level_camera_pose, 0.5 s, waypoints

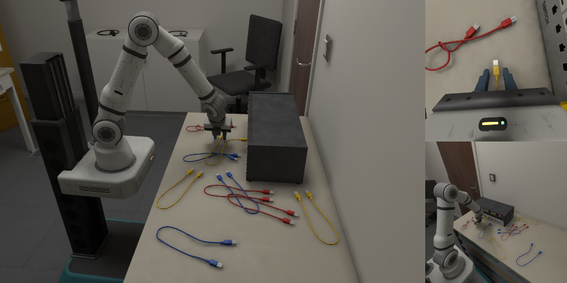R 23 730 1276, 9 88 46, 98 0 -19, 30. Base. Camera 745, -1 51 86, 100 1 0
R506682569509588546598500481030 B500500500

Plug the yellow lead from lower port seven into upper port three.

R506683569509588546598500481000
